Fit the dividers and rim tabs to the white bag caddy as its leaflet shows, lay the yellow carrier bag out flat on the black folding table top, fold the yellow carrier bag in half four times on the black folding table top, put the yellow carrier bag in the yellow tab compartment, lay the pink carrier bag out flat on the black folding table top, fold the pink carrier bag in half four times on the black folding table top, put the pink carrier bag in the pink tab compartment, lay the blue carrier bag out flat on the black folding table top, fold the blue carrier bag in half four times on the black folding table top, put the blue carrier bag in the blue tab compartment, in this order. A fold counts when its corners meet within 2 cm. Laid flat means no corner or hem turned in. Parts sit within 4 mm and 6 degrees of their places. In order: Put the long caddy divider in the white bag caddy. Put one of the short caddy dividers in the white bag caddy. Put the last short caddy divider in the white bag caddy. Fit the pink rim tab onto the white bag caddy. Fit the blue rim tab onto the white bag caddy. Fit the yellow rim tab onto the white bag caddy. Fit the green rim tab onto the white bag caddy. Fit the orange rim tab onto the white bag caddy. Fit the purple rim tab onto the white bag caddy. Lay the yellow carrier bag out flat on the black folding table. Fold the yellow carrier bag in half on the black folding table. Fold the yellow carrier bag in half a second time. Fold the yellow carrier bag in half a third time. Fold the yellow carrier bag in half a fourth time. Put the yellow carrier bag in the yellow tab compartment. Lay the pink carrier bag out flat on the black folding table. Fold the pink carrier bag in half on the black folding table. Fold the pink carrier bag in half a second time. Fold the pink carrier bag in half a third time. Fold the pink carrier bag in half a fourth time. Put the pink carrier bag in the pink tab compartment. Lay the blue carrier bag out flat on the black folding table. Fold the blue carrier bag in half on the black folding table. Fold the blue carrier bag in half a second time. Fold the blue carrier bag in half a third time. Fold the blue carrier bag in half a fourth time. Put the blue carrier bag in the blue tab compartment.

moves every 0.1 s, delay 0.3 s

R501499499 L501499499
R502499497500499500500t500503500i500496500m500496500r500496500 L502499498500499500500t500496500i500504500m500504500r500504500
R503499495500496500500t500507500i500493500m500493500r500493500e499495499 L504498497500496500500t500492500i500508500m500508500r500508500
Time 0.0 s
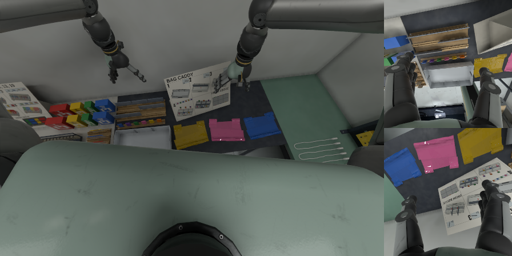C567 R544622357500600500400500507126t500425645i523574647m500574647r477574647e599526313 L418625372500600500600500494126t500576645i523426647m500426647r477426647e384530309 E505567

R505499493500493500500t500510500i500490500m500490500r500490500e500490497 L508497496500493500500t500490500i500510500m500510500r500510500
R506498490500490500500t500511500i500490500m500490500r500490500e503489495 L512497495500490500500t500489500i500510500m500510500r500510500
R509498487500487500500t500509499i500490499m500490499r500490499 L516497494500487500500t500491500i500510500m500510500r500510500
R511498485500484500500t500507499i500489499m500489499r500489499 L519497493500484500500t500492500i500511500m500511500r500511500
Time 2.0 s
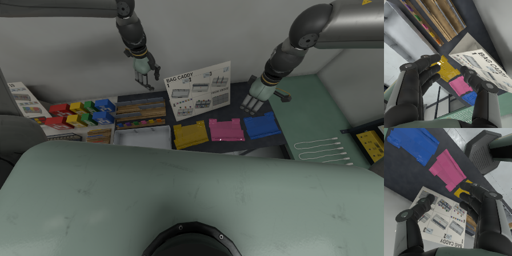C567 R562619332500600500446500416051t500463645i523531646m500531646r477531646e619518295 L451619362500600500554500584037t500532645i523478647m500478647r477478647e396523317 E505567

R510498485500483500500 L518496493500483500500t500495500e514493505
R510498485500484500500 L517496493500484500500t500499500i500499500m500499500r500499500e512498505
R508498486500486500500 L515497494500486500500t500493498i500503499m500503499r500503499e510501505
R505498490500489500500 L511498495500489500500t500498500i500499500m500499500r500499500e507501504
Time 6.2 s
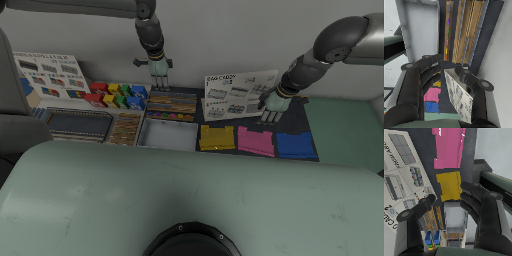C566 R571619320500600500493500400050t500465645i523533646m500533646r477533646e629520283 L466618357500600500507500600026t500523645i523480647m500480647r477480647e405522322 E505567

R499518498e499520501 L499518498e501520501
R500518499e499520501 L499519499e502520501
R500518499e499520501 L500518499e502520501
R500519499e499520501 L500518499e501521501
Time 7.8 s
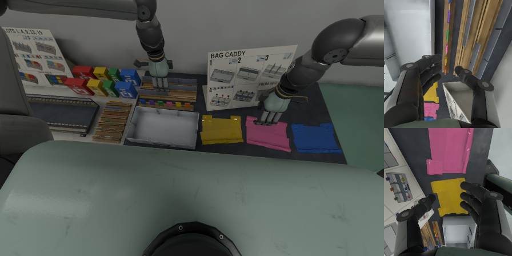C567 R571619320500600500493500400050t500465645i523533646m500533646r477533646e628520283 L466619357500600500507500600026t500523645i523480647m500480647r477480647e405522322 E505567

L499501499
hold
hold
E510489
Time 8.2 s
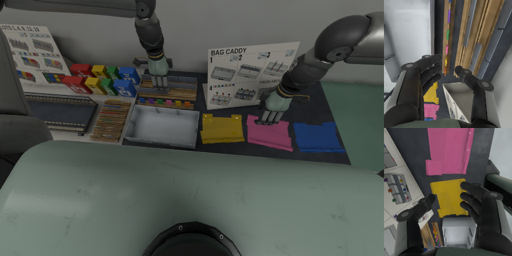C566 R571618320500600500493500400050t500465645i523533646m500533646r477533646e629520283 L466617357500600500507500600026t500523645i523480647m500480647r477480647e405521322 E505567

R499499499 E529469
E547451
E549449
hold
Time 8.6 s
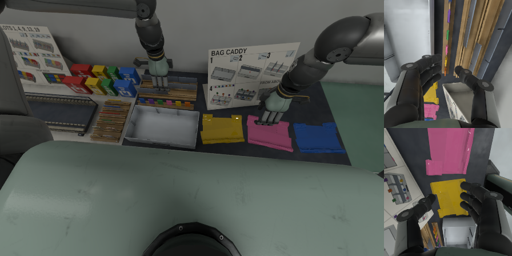C566 R571618320500600500493500400050t500465645i523533646m500533646r477533646e629520283 L466618357500600500507500600026t500523645i523480647m500480647r477480647e405521322 E505567

hold
hold
hold
hold
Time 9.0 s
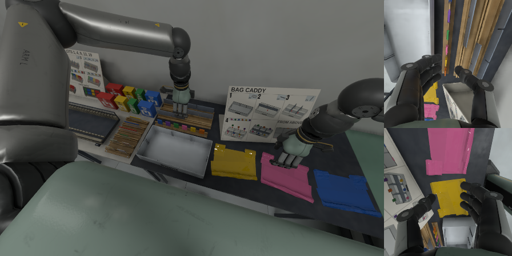C555 R586621302500600500474500403050t500465645i523533646m500533646r477533646e635522254 L489620358500600500526500597026t500523645i523480647m500480647r477480647e423524335 E516556

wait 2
L501505509
L502511521
L503516530
L504519535
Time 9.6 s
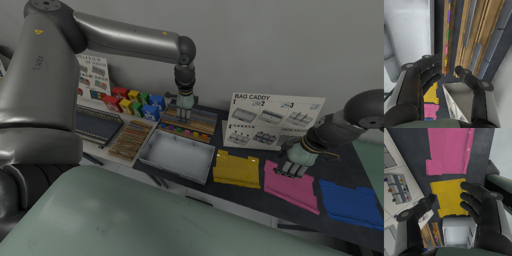C554 R587621300500600500472500404050t500465645i523533646m500533646r477533646e635523251 L492621358500600500528500596026t500523645i523480647m500480647r477480647e425524336 E517554

L505520539
L504521540
L504521539
L504520537
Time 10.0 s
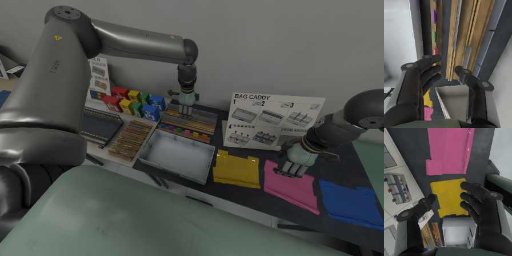C554 R587621300500600500472500404050t500465645i523533646m500533646r477533646e635523251 L493626368500600499528501596026t500523645i523479647m500479647r477479647e431529338 E517554

L504517534501499500500
L503514528
L502510519
L501507512
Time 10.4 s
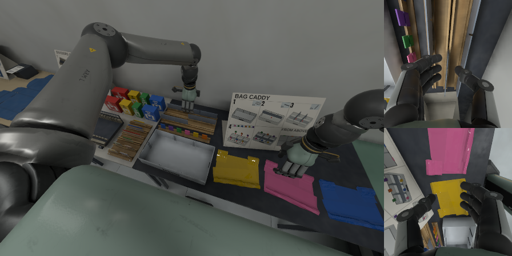C554 R587621299500600500472500404050t500465645i523533646m500533646r477533646e635522251 L495637388500600499528501596026t500523645i523479647m500479647r477479647e444537341 E517554

L499503506
L499500501
hold
hold
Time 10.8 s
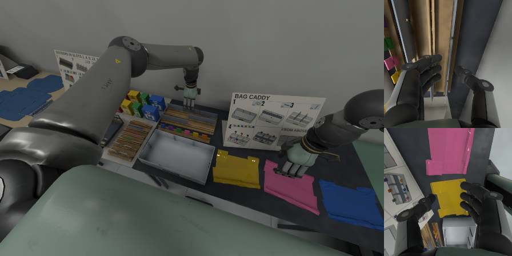C554 R587621299500600500472500404050t500465645i523533646m500533646r477533646e635522251 L496642398500600499527501596026t500523645i523479647m500479647r477479647e454543341 E517554

L500505499t500497500i500503500m500503500r500503500
L500511499t500496500i500505500m500505500r500505500
L499516498t500496500i500505500m500505500r500505500
L499517498t500496500i500505500m500505500r500505500
L499513499t500496500i500505500m500505500r500505500
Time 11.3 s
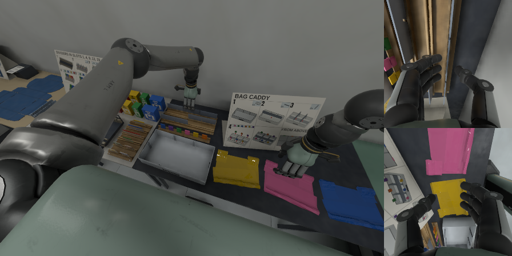C554 R587621299500600500472500404050t500465645i523533646m500533646r477533646e635523251 L496643399500600500527500596025t500522645i523480647m500480647r477480647e455544341 E517554

L498508499t500496500i500505500m500505500r500505500
L498504498t500496500i500505500m500505500r500505500
Lt500496500i500505500m500505500r500505500
L499499499t500496500i500505500m500505500r500505500
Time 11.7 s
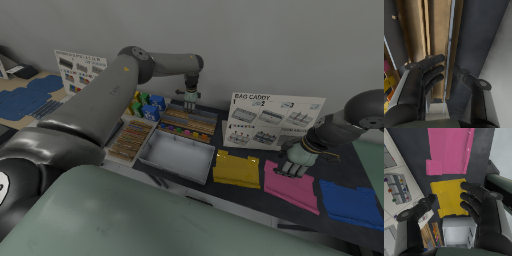C554 R587621299500600500472500404050t500465645i523533646m500533646r477533646e635523251 L497649398500600500527500596016t500519645i523485647m500485647r477485647e457549340 E517554

Lt500496500i500505500m500505500r500505500
Lt500496500i500505500m500505500r500505500
Lt500496501i500501500m500501500r500501500
Lt500499500i500502499m500502499r500502499
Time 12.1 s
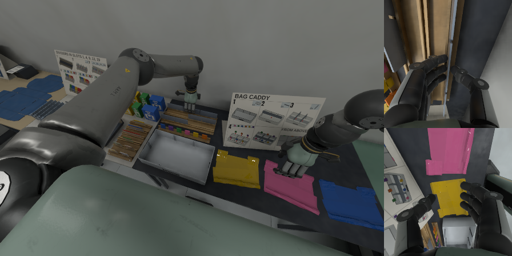C554 R587621299500600500472500404050t500465645i523533646m500533646r477533646e635522251 L496651399500600500527500596005t500514645i523491647m500491647r477491647e457549341 E517554

Lt500491496i500506497m500506497r500506497
L499498499t500482490i500512494m500512494r500512494
L499490499t500476486i500515493m500515493r500515493
L499478499t500477486
L499466498r500515493
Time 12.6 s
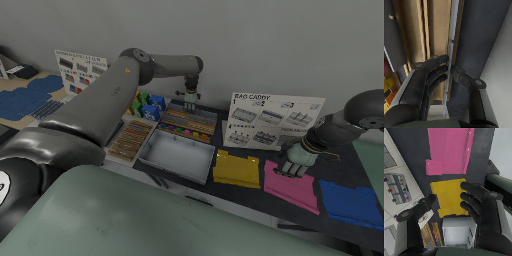C554 R587621300500600500472500404050t500465645i523533646m500533646r477533646e635523251 L496651399500600500527500596001t500511645i523493647m500493647r477493647e457549341 E517554

L498460495t500478487
L495466480499500500500i500514493m500514493
L491478465498501501500
L489488455498501501500
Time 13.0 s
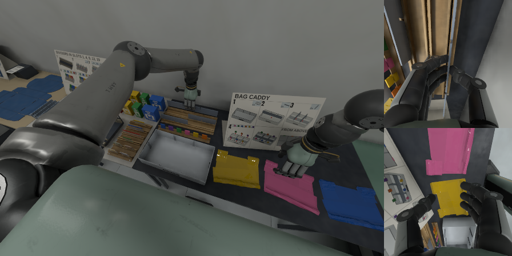C554 R587621299500600500472500404050t500465645i523533646m500533646r477533646e635523251 L496645399500600500527500596000t500509644i523495646m500494646r477494646e455544341 E517554

L488496451498501501500
L488500451498501502500
L489500450497500502500e478496497
L489500450497500501500e478495496
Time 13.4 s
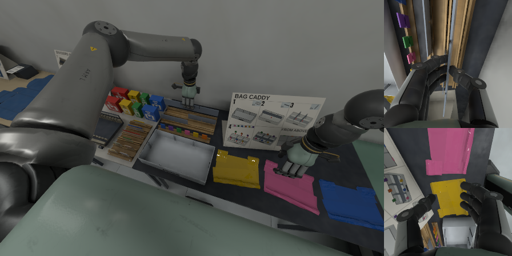C554 R587621299500600500472500404050t500465645i523533646m500533646r477533646e635523251 L494632386499600499528501596000t500509644i523494646m500494646r477494646e441534340 E517554

L489500451497501501500e480496496
L488500450e488493496
L488500450498500502500e490491496
L488500450497501502500e491496497
